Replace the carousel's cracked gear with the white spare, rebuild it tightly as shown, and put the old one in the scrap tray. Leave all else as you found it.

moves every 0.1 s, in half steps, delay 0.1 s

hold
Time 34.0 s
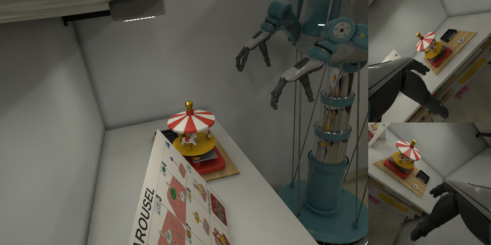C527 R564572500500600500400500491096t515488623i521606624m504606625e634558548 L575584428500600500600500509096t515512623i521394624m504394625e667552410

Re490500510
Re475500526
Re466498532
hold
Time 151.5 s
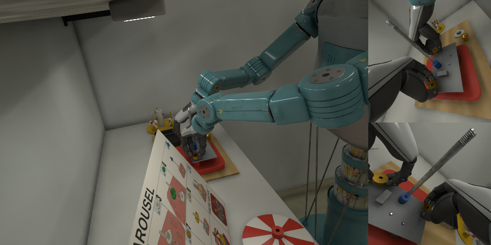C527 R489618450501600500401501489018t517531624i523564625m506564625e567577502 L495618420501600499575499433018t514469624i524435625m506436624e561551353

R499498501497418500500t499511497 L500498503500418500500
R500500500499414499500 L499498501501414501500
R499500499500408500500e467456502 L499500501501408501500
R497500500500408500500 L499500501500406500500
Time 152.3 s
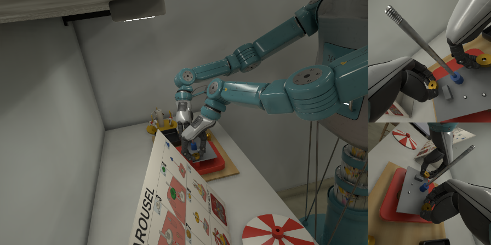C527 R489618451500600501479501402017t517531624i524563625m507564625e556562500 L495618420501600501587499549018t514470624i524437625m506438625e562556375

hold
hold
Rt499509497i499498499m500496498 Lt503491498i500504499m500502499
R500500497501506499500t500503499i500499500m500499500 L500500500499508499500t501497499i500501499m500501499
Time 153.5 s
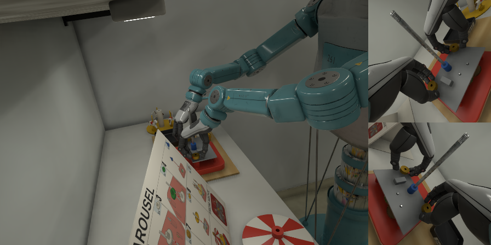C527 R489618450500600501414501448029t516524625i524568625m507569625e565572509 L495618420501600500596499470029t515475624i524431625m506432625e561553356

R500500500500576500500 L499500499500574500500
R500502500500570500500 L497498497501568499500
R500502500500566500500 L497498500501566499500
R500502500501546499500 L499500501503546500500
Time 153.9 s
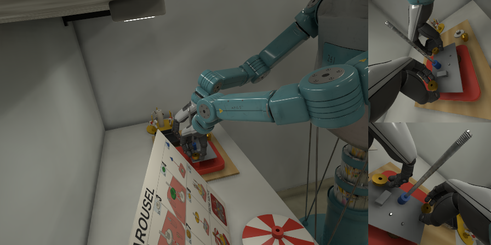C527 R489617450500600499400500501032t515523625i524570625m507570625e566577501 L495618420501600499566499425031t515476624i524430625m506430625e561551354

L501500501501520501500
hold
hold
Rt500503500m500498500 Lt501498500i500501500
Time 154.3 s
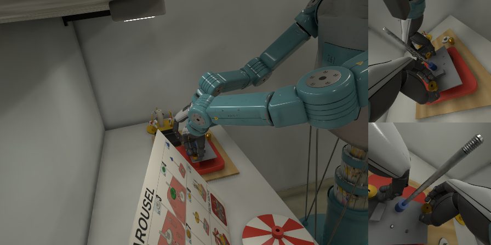C527 R489618450500600500402500521032t515523625i524570625m507570625e566577496 L495618420500600500549500413031t515476624i524430625m506430625e561553357

R499500501t500508500i500494501m500493500 L497500500500498500500t501492500i500507500m500506500
Rt500513500i500489501m500488500 Lt500488500i500512500m500511500
R499500501500494500500i500488500m500489500 L499500501500494500500t500489500i500511500m500511500
R500502500500470500500t500499499i499493499m500500499 L500500500499470499500t500499499i500499499m500498500
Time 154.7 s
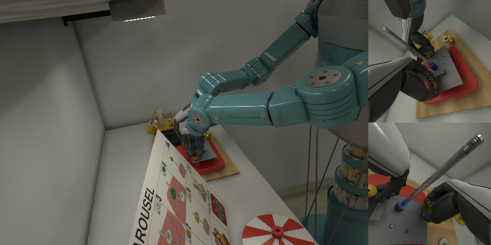C527 R489617450500600500402500521019t515530625i524563626m507564626e566577496 L495618420500600500550500413019t515471625i524437626m507437625e561553357

R500502500500446500500t500506498i499497499m499497498 L501502499499446499500t501495497i499500498m500497499
R503502500500434500500t500512496i499497498m499495497 L503504500500434500500t502491496i499502498m500499498e504500479
R501500501500428500500t501516496i499495498m500493498 L501500501501428501500t503490497i499504499m500503498
R501500501500422500500i499493498 L500500503501422501500t503490498i499506499m500504499
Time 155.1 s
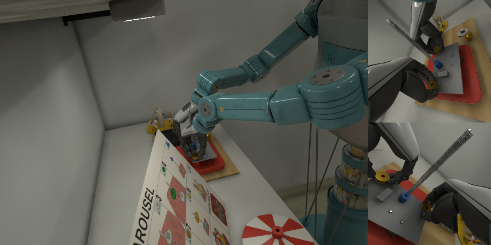C527 R489618450500600501402500482018t516530625i524562626m506563626e566576503 L495618420501600499579499439019t514469623i524436625m507435624e561551354

R500500500499418499500t500514496m500492497 L499498504501418501500t503491498
R500502500499412499500e476460521 L500498503500414500500
R500502500499408499500 L499498501500408500500
R499500501499408499500 L499500501500406500500
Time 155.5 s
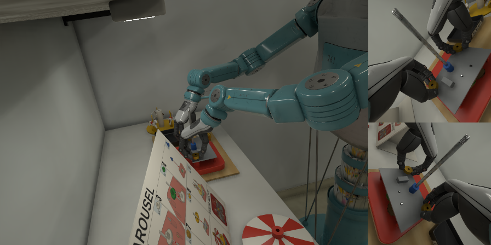C527 R489618450500600501430501429017t515530625i524562626m507563626e563570510 L495618420500600500600499494018t514470624i524436625m507436624e561554358

R499502501500410500500 L499498501500408500500
R500500500500416500500 L499500501500414500500e503496595
R500500500500444500500 L499500501500444500500
R500500500500476500500 L500498500499476501500
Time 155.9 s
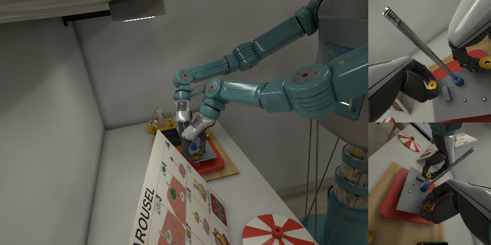C527 R489618451500600500484500401017t516530625i524562626m507563626e556562501 L495618420500600501584500554018t514470624i524437625m507437624e562556375

Lt504489497
R500500500500500500500 L500500500499500499500
hold
hold
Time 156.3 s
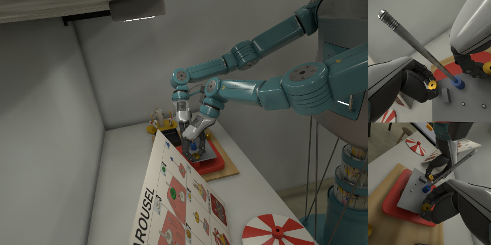C527 R489618451500600500489500401017t515530625i524562626m507563626e554560498 L495618420499600500582500558018t514470624i524437625m507437624e562556379

Rt500511497i499495498m500494498 Lt503491498i499504499m500501499
R500500500500508500500t500504499i499498499m500498499 L499500501501506499500t501497500i500501500m500501500
R500502500500538500500t500499500i500501500m500501500 L499500501501536499500t500501500i500499500m500499500
R500502500501568499500t500499500i500501500m500501500 L500500500499568499500t500501500i500499500m500499500
R501500499500584500500t500499500i500502500m500502500e544548552 L501500499499586499500t500501500i500498500m500498500
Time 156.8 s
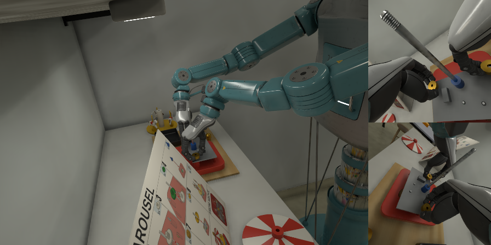C527 R489618450500600500478500403019t515529625i524562626m507564626e556562501 L495618420500600501587500549020t514472624i524436625m507436624e562556375

R500500500499592501500t500498500i500503500m500502500 L500500500501592499500t500502500i500498500m500497500
R499500501499594501500t501495500i500506500m500504500 L501502499501594499500t500503500i500496500m500496500e501484428
R500500500499590501500t500495500i499508500m500505500e524534495 L501502499501590499500t500503500i500497500m500498500
R500500500500586500500i499505500m500503500 L500500497501586499500i500497500m500498500e494472463
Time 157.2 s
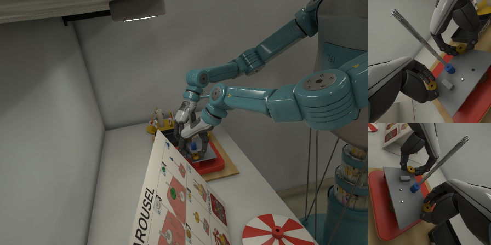C527 R489618451500600501424500435025t515527625i525566626m507567626e564571509 L495618420500600500599500486026t514474624i524433625m507433624e561555358

R500500500500582500500t500499500i500501500 L499500499501580499500t501501500
R499500499500576500500i500499500 L499498499501574499500m500499501
R499500499500572500500 L499498499500570500500m500499501
R500502500501566499500 L497498500500566500500
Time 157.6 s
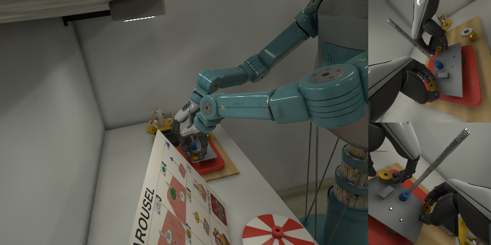C527 R489617450500600500401500489032t515523625i524570626m507570626e567577503 L495618420501600499574499433030t515475624i524431625m507431625e561550354

R500500500503544500500 L499500501501544501500t500501500
R500500500 L501502501503520500500
L500500500500504500500
R501502501500500500500
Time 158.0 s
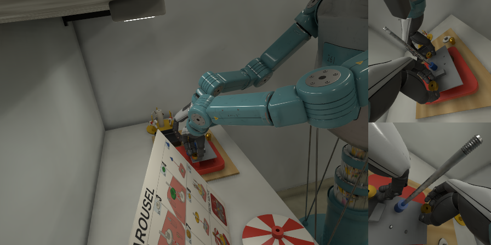C527 R488617450500600500402500521032t515523625i524570626m507570626e566578495 L495618420500600500549500413030t515476624i524431625m507431625e561553357

hold
R500500500t500504500i500497500m500496500 Lt500498500i500502500m500503500
Rt500509500i500491500m500491500 Lt500492500i500508500m500508500
Rt500511500i500489500m500490500 Lt500488500i500512500m500512500
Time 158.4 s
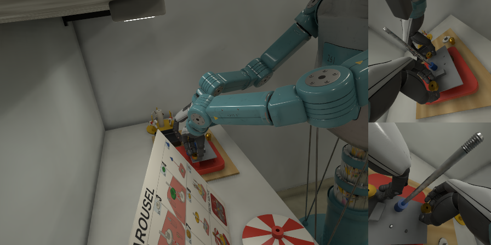C527 R489618451500600500402500522030t515524625i524569626m507570626e566578495 L495618420500600500549500413030t515476624i524431625m507431625e561552358

R500502500500498500500t500506499i500497499m499497499 Lt500489500i500508500m500506500
R500502500500494500500t501509497i499498498m499497497 L500500500500496500500t501499499i500501499m500501499
R500502500500474500500t501513496i499497498m499495497 L501502499499472499500t501494498i499502499m499502498
R500500500500448500500t501511496 L501502499499448499500t502490496i499505498m499505497
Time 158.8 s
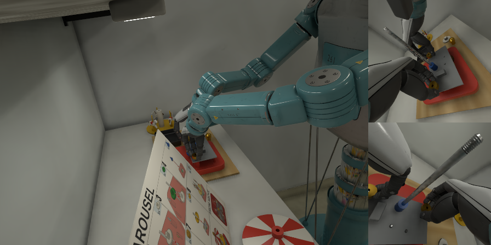C527 R489618450500600500402500520019t515530625i524564625m506564626e567578496 L495617420500600500550500414019t514471625i524437626m507437626e561552357

R499498501500434500500t500512497i499494499m500494498 L501502501500434500500t502488497i499507498m499507498
R499500501499428499500 L501500501501428501500m500506498
R500498500499422499500t499511497 L501500501503424500500i499508498m500507498
R500500500500418500500 L500500500501420499500t502489497
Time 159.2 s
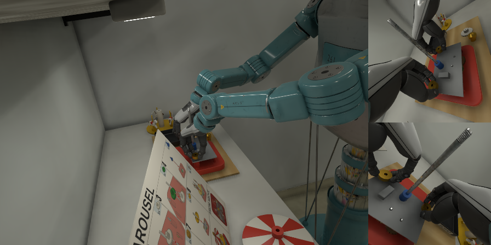C527 R489618450500600500403500477018t516530624i524563625m506563625e567576505 L495618420500600499582499443018t514470624i524437626m506438626e560549354

R500500500500414500500 L500500500500412500500
R500500500499410499500e469456506 L501500501499406501500
R499500501499408499500 L501500501500406500500
R499500501500410500500 L500500500500408500500
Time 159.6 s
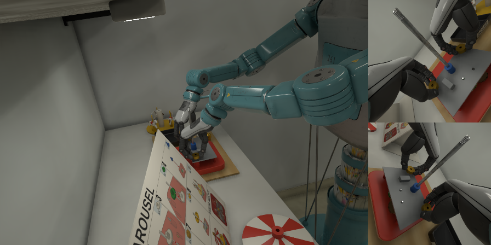C527 R489618450500600501429501430018t515530624i523563625m506563625e562569509 L495618420500600500600500493018t514470624i524438626m506438626e560553361

R500500500500414500500 L500500500500412500500
R500498500497440500500 L501500501499440499500
R501498499499474499500 L501500501499474499500
hold
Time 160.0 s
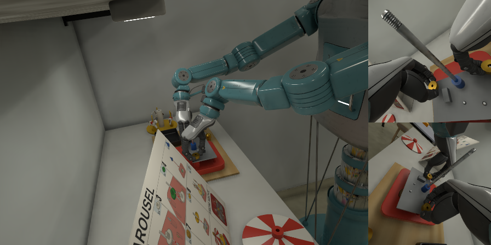C527 R489618451500600500486500401018t516530624i524563625m506563625e555561498 L495618420500600501583500556018t514471624i524439626m506439626e561555378

R500500497 Lt504487497i498506498m500505498
hold
hold
Rt499511497i500496499m500496499 Lt503489497i499505498
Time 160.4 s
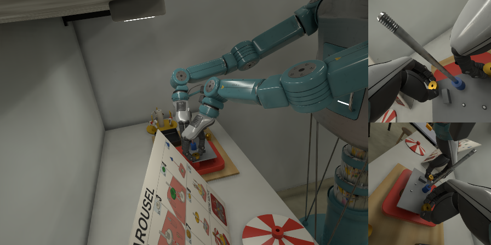C527 R489618451500600500489500401018t515530624i523562625m506563625e554560497 L495618420500600500581500558018t514471624i524438626m506439626e562554379

R500500500500506500500t500504499i500499500m500498500 L501500501500508500500t501496499i500503499m500502499
R500500500501536501500t500499500i500501500m500501500 L500500500500538500500t500501500i501500500m500499500e494496455
R501502499501568501500t500499500e540550562 L500500500500568500500t499502500i500499500
R501500499499586501500t500499500i500502500m500502500e547558552 L501500501500586500500t499502500i500499500m500498500
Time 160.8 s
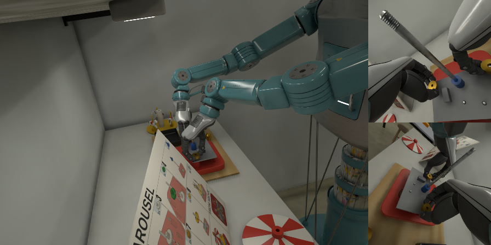C527 R489618450500600501478501402020t515529625i524563626m506564626e556562500 L495618420500600500588500548019t515472624i524437626m506438626e561554375

R499500501499594501500t500498500i500503500m500502500 L501502501501594499500t500502500i499498500m500498500
R499498501499596501500t501495500i500506500m500504500 L500500500501596499500t500504500i499496500m500495500
R500500500499590501500 L500500500501588499500i500494500m500493499e501478448
R501500499500584500500t500497500 L500500497501582499500
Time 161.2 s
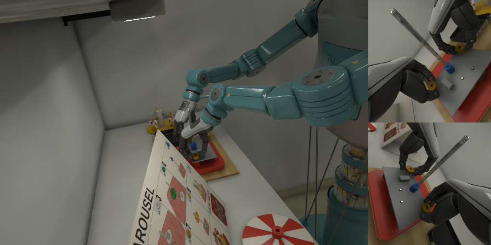C527 R489618451500600501423500436025t515526625i524566625m506567626e565572509 L495618420500600500599499484025t514474624i523434626m506435626e561553358

R500500500500580500500 L499500496501576499500t501501500i500498500m500497500e496478482
R500500500500574500500m500501500 L497500497500572500500t501500500m500501500
R500502500500570500500 L496498499500568500500m500501500
R500502500500566500500 L499500499500564500500
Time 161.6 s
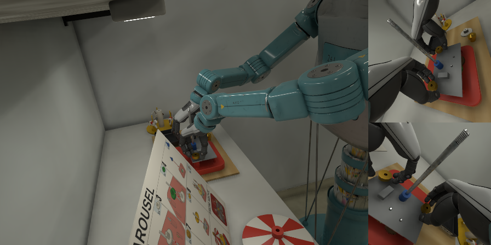C527 R489617450500600500401500489031t515523625i524570625m506569626e567577502 L495618420501600499574499433032t515476624i523430626m506429625e560549354

R500502500501546499500 L500500500501546501500
hold
hold
hold
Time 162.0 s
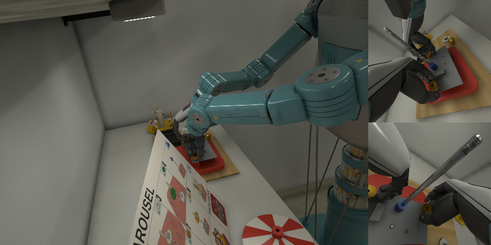C527 R489617450500600500402500522032t515523625i524570625m506570626e567579495 L495617420500600500549500413031t515476624i523430626m506430625e560552357

Rt500503500i500498500m500498500 Lt500498500i500503500m500501500
Rt500509500i500492500m500492500 Lt500493500i500509500m500507500
R500500500500498500500t500513500i500488500m500487500 Lt500488500i500513500m500512500
R500500500500494500500t500504499i500498499m500498499 L500500500500494500500t500489500i500507499m500511500
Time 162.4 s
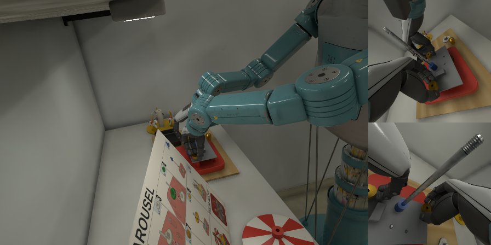C527 R489618450500600500402500521022t515528625i524565626m506565626e567579495 L495618420500600500549500413023t515473624i523435626m506434625e560552357

R500500500500472500500t500506498i499499499m500498498 L500500500499470499500t500501500i500502499m500505500
R500500500500448500500t501511496i499498498m500497497 L501502499499448499500t501494498i499505498m500501498e501490476
R500500503500436500500t501512497i499496499m500495498 L501502499500436500500t502489496i499508498m500503497e504500479
R499500501500430500500t500512497i499495499m500495498 L501502499500430500500t502485496i499509498m499506497
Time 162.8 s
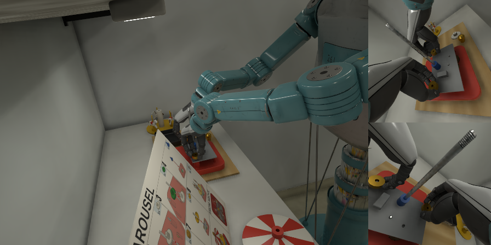C527 R489618450500600500400500496019t516530624i524564625m506564625e567578499 L495617420501600499570499428019t514472625i524438626m507437626e560550355

R499498501500422500500t499511497 L500502500500424500500
R499498501499418499500 L500500500501418501500
R499500501499412499500i500495499 L500500500501412501500t504487496
R500500500499406499500 L499500499500406500500
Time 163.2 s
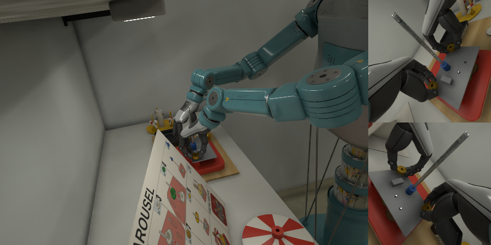C527 R489618450500600501414501449018t516531624i523563625m506564625e566574508 L495617420501600500595499469018t513471624i525439626m506437625e561552355

R499500501499406499500 L500500500500404500500
R499500501497408500500 L500500500497406500500e501504591
R499498499499414501500 L500500500497414500500
R499498499499444501500 L501500499499444499500
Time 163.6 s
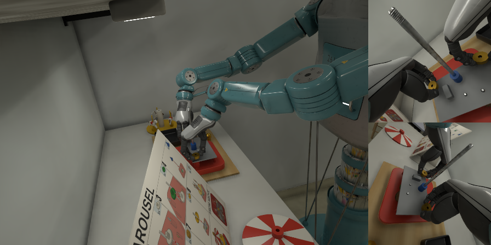C527 R489618451500600500472500404018t516531624i524563625m507564625e558566504 L495617420500600501590500543018t514471624i525439626m506438625e561555370

R500498497500478500500 L503500500500476500500
Lt503488497i498507498m500505498
Lt503490498i498506498m500504498
Rt499509498i499497499m500496499 Lt502492498i499505498m500503498
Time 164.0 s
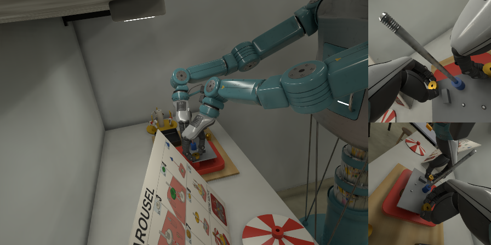C527 R489618451500600500489500401018t516530624i524563625m507564625e554561497 L495617420499600501581500558018t515471624i524439626m506438625e562555379

Rt500503499i500499499m500498499 Lt501497499i500502499m500501499
R499500499500504500500t500499500i500501500m500501500 L500500500499506499500t500501500i501500500m500500501
R500500500500532500500t500499500m500502500 L500500500499534499500i500499500m500499500
R501500501501566501500t500499500i500502500m500503500 L500500500500566500500t500502500i500499500m500498500
